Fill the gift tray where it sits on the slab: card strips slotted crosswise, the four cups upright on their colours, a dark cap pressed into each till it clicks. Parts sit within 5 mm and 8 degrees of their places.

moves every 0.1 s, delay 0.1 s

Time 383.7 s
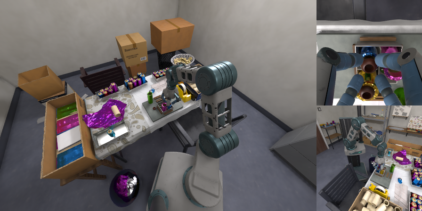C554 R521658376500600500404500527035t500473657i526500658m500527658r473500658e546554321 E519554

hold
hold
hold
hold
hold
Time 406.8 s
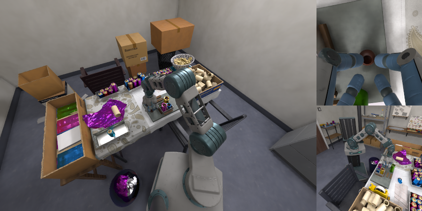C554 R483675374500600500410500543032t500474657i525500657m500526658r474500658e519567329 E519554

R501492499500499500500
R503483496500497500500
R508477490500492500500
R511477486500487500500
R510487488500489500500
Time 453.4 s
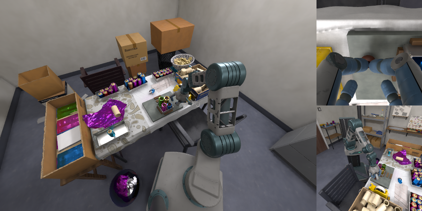C554 R540671389489597520405484526039t500485656i513500655m500543657r457500657e557556326 E519554

R498494502
hold
hold
hold
R500499501494500497500t500489501i513500502m500489500r511500500
R501498502489500494500r512500500
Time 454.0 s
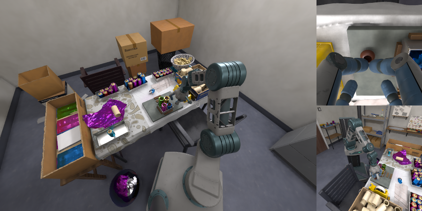C554 R539669389489598519405485526039t500485656i513500655m500543657r457500657e556556327 E519554

R500497504487500492500t500492501m500488500r512500500
R500497503487500492500i503500500m500495500r505500500
R500498501492500495500t500505498i493500497m500495498r504500498
R499500500497500498500t500499500i501500500m500496500r504500500
Rt500499500i502500501
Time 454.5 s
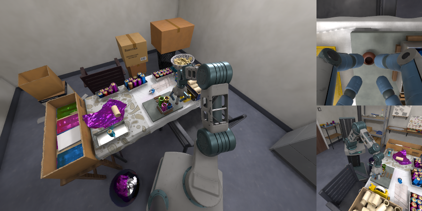C554 R540668390500600500404500527033t500477656i522500656m500530657r470500657e551561332 E519554

Rt500497501
R500500501t500501499i498500499m500498499r502500499
Rt500508497i488500495m500489495r511500495
Rt500501500i497500499m500497499r503500499
Rt500504499i493500497m500492497r509500497
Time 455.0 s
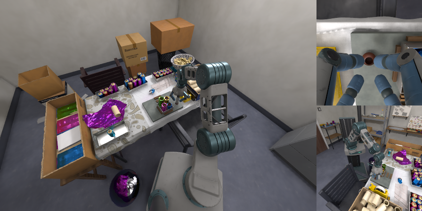C554 R540668390500600500404500527024t500479655i519500655m500522655r478500655e550561333 E519554

Rt500495502i508500503m500504503r496500503
Rt500489502i514500503m500511503r489500503
hold
hold
hold
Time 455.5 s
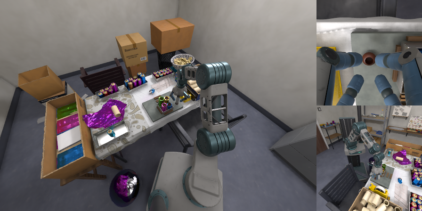C554 R540668390500600500404500527042t500469658i530500657m500530657r470500658e550561332 E519554

hold
hold
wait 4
R500507499t500506500i495500500m500494500r506500500
R500515499
R500519500t500506500i495500500m500494500r506500500
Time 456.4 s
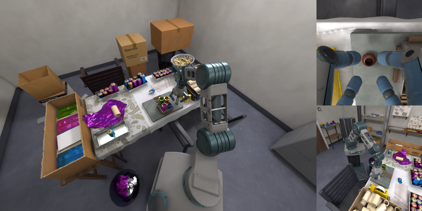C554 R540671390500600500404500527037t500472658i529500658m500529658r472500658e550562334 E519554

R500517500t500503499i496500499m500496499r505500499
R501514498t500508497i489500496m500489496r511500496
R502510496t500500499i499500500m500499500r500500499
R506506489t500498501i501500501m500502501r498500501
R510502483r495500502
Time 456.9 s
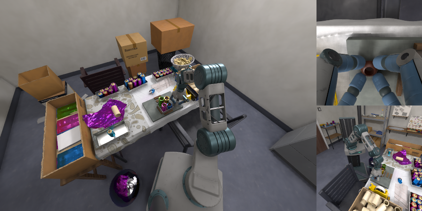C554 R541678388500600500404500527028t500476657i524500657m500523657r477500656e550564335 E519554

R511500482
R510500484
R507500488m500501500
R506501490502500501500
R503503494506500504500
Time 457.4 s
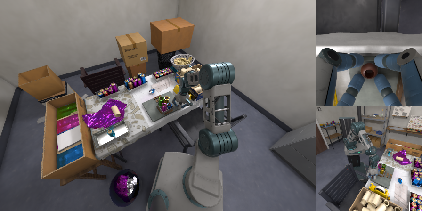C554 R545678381499600502404499527033t500474658i525500657m500526658r475500658e554560331 E519554

R502504496509500506500
R501503497507500504500
Rm500499500
hold
R500502500
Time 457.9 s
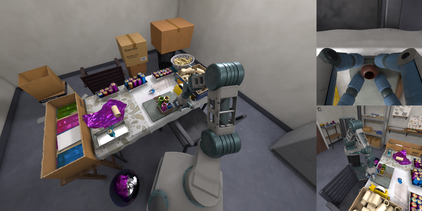C554 R545678380494599511404491527033t500474658i525500657m500526657r474500657e557558328 E519554

hold
Rt500506500i495500500m500495500r505500500
hold
Rt500506500i495500500m500495500r505500500
Rt500504500i495500500m500494500r507500500
Rt500502499i497500499m500495498r505500498
Rt500505497i493500496m500491495r510500495
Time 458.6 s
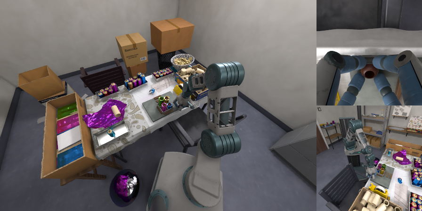C554 R545678381494599512404491527026t500480658i521500658m500525659r476500659e557558328 E519554

Rt500508496i488500494m500486493r514500493
Rt500508496i488500494r515500493
Rr514500494
Rr513500494
R499498499
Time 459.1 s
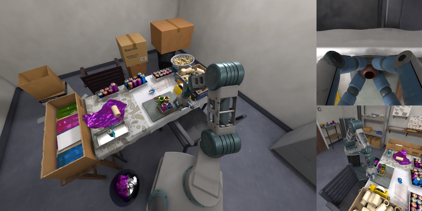C554 R545678380494599512404491527023t500481657i520500657m500523657r477500658e557558328 E519554

R499490499
R496478500
R493468500t500502499i496500498m500495498r505500498
R486461501499500500500r500500501
R479460501498500499500t500501500i499500500m500499500r501500500
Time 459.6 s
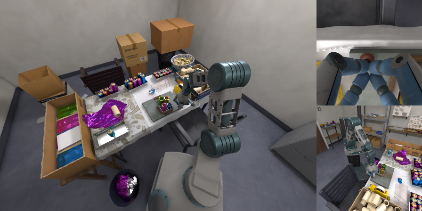C554 R543666380494599511404492527008t500487654i512500653m500514653r487500653e556552321 E519554

R470464501497499499500t500495502i506500503m500506503r493500503
R462468501496500498500t500498501i502500501m500502501r498500501
R455473502496500498500t500502500i497500499m500496499r503500499
R450477502496500498500t500505498i493500497m500492497r508500497
R450481502496500498500
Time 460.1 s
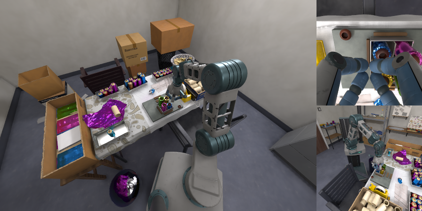C554 R523649380497600505404496527007t500487655i512500654m500513654r488500654e546550317 E519554

R452483501496500498500t500496502i505500503m500505503r495500503
R461491501497500498500t500498502i503500502m500503502r496500502
R477500501498500499500t500497502i504500502m500504502r496500502
R492504500t500498501i504500502m500503502r497500502
hold
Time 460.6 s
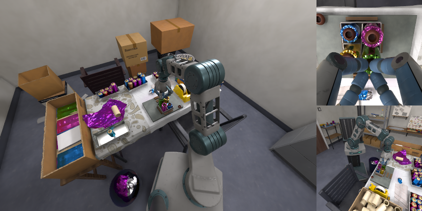C554 R506646381500600500404500527013t500484657i515500656m500516656r484500656e535553321 E519554

hold
R504498500t500496501i504500501m500503501r496500501
R511497500501500500500t500490500i510500500m500509500r490500500
R524502499502500501500i509500500m500509500
R536510499504500502500t500494500
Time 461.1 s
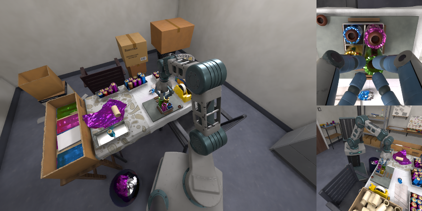C554 R511646381499600502404499527029t500475657i524500657m500524657r476500657e539551319 E519554

R546516500505500503500r497500500
R550518499505500503500
R551519499505500503500
R550520499505500503500
R544525499504500503500
